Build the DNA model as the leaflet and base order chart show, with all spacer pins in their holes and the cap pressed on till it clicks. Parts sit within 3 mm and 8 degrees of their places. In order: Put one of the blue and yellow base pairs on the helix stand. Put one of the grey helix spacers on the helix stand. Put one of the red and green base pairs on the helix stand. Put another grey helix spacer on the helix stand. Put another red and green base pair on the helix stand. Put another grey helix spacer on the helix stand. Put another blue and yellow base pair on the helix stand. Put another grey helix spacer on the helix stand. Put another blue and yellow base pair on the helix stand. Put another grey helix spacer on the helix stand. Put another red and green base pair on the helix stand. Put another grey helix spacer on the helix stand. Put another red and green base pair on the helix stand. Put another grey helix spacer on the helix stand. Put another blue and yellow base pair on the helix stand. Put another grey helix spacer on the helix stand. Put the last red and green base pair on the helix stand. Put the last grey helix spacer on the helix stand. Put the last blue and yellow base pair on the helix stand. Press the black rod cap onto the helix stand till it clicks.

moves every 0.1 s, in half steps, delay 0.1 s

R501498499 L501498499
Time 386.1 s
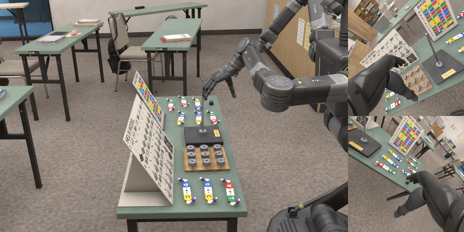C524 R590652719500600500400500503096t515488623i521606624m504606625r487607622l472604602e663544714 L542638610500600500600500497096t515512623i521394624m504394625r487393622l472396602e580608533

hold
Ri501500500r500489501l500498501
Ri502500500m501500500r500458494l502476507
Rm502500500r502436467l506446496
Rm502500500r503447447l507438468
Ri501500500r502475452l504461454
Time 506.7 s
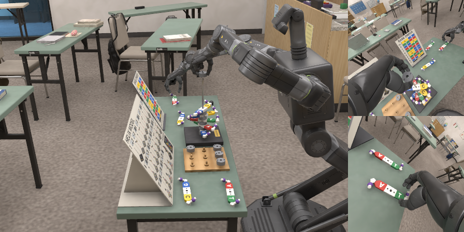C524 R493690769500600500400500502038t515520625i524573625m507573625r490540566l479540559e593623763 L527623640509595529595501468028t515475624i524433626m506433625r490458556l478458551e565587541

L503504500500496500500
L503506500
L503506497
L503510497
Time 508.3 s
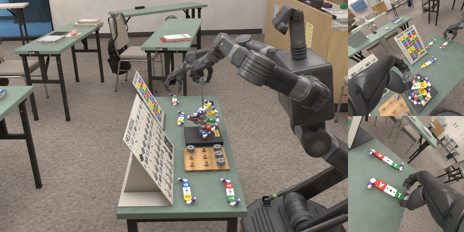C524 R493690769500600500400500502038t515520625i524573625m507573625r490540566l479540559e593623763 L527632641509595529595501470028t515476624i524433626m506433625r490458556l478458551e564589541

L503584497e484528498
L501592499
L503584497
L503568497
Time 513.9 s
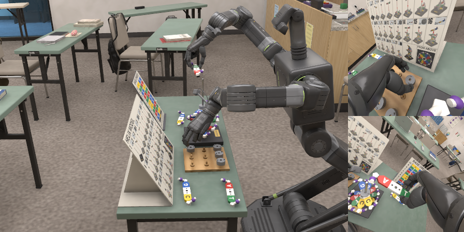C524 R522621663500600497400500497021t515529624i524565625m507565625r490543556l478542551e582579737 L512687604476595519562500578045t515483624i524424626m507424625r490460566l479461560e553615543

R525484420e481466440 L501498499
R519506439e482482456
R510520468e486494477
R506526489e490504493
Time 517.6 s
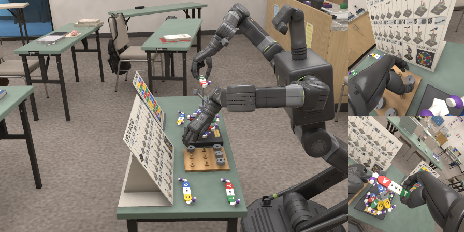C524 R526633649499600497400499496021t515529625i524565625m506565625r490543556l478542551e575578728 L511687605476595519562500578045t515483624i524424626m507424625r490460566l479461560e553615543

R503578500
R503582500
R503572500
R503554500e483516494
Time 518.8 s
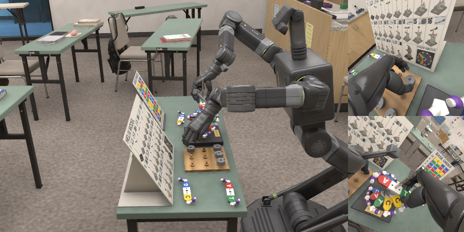C524 R526658649499600497400499496021t515529625i524565625m506565625r490543556l478542551e568586726 L511687604476595519562500578045t515483624i524424626m507424625r490460566l479461560e553615543

hold
Rt501511497i499495499m500494498 L503510500
Rt499500500i500499500m500499500 L503522500
Rt500499500i500501500m500501500 L501530499
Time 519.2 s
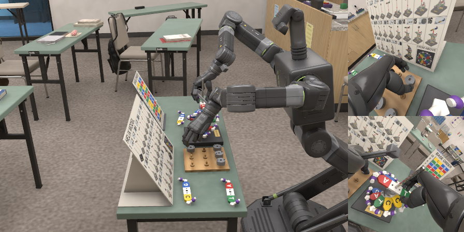C524 R526658649499600497400499496021t515529625i524565625m507565626r490543556l478542551e568586726 L512688604476595519562500578045t515483624i524424626m507424626r490460566l479461560e552617543

Rt500499500i500502500m500502500 L501532499t500497500i500504500m500503500e494514508
Rt500499500i500503500m500503500 L501524501t500495500i500506500m500505500
R503494500t500498500i500503500m500503500 L501514501t500495500i500506500m500505500
R503474497500500500500t500492500i500507500m500507500r500499504l500499501 Lt500495500i500506500m500505500
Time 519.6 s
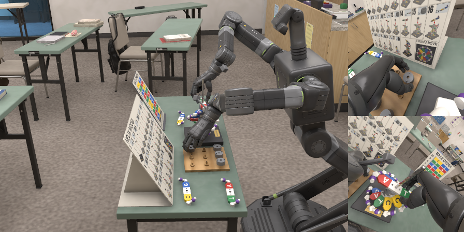C524 R526658650499600497400499497026t515527625i524567625m507567626r490543556l478542551e568586726 L511694604476595519562500578040t515481625i524427626m507426626r490460566l479461560e552619544

R501454499t500493500i500505500l500498505 Lt500495500i500506500m500505500
R497444503501500499500t500495500r500498507l500499504 Li500506500m500505500
R490446513t500499500l500499503e520482511 Lt501500500m500506500
R473462532r499500503l500500502e520496526 Lt501495499i499504499m500502499
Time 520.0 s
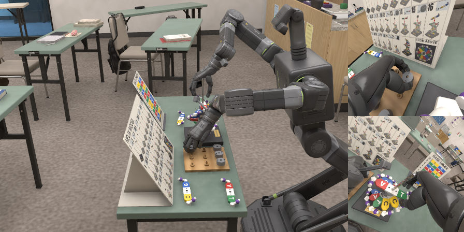C524 R526651650500600497400500497039t515520625i524573625m507574626r490542560l478540555e570584727 L512695604476595519562500578030t515477625i524433626m507432626r490460566l479461560e552619544

R457482553r500500502e517516540 Lt501486497i499507498m499505498r500500498l500500498
R451510573500504500500r500500502e514532548 Lt501477494i498510497m499508496r500500497
R454532582500508500500r500499503l501500502e512538550 L501494501t501477493i498511496m499509496l501500497
R464552580501510501500r500500502e510540544 L503474500t502477493i498512496m500511496r500500497
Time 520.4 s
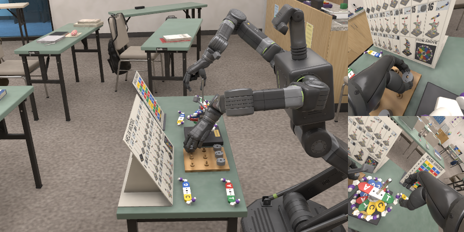C524 R517648662500600497400500498039t515520625i524573625m507574626r490541564l478540557e575588737 L511695604476595519562500578027t515475624i524434626m506433625r490460564l479461558e552619544

R474564576501510501500r500500501e508542540 L503450500r500500497l501499497
R478570572501510501500l500500501e508542537 L504428504t502478494
R480570573503512500500 L506418509500502500500r500500497l500500498
R478570572503512500500l500499501 L506434511499512499500r500500497l500500498
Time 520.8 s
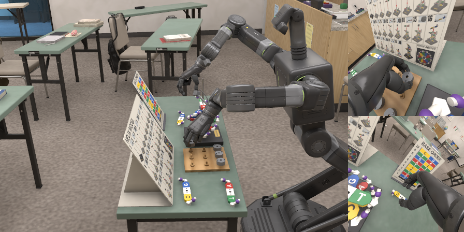C524 R511662678500600498400500506039t515520625i524573625m507574626r490541566l479540559e577596745 L512684605476595520562500578027t515475624i524434625m506433625r491460561l479460555e553612543

R477570573501512501500e507556533 L504452510500522500500
R478572572501514501500e505564531 L507454513500528500500r499499497l500499498
R480572571503516500500e504554524 L510442518500530500500
R484566558e503538514 L511428526500532500500
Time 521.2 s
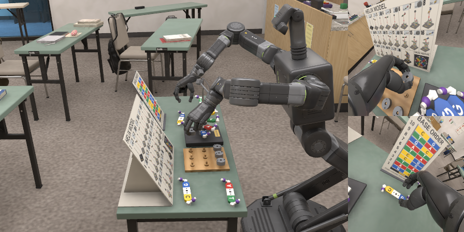C524 R506678694500600499401500515039t515520625i524573625m507574626r490541566l478539559e578608751 L513673608479595523574500567027t515475624i524434625m506433625r490460558l479460552e557606539

R488556542501504501500e501536510 L513418527500536500500r500499499l500499499
R494544525e500536508 L514416528500538500500
R497530511e499534507 L514418528501538501500
R500516503e499522504 L513424527500538500500r500499499
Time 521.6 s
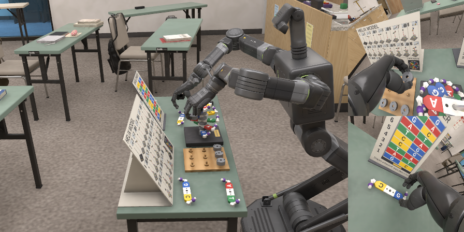C524 R504689702500600500402500518039t515520625i524573625m507574626r490541566l478539559e579615753 L516656615486595527589500546027t515475624i524434625m506433625r490459557l478458551e561599536

Re500504500 L510424524500538500500
L510426524501538499500
L513430524503538500500
L511436523501538501500
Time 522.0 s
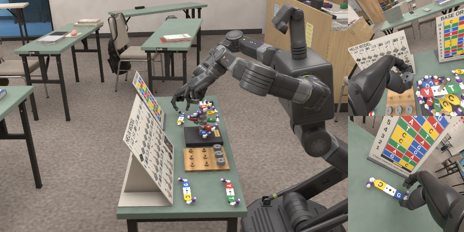C524 R504690702500600500402500518039t515520625i524573625m507574626r490541566l478539559e579616753 L518641620494595530598500520027t515475624i524434625m506433625r490458556l478458551e565595533

L508434523500538500500
L508432523500538500500
L511436523500536500500
L511446523501534501500
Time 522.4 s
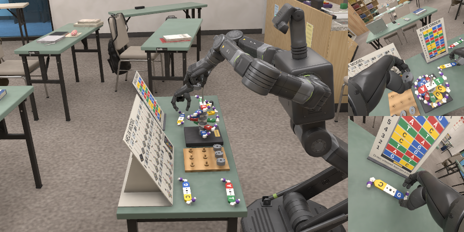C524 R503691702500600500402500518039t515520625i524573625m507574626r490541566l478539559e579616753 L520628625502595530600500493027t515475624i524434625m506433625r490458556l478458551e566593533

L511456526501528501500e497492511
L517464537500516500500e494480528
L524468552e490472541
L526486555e486480542
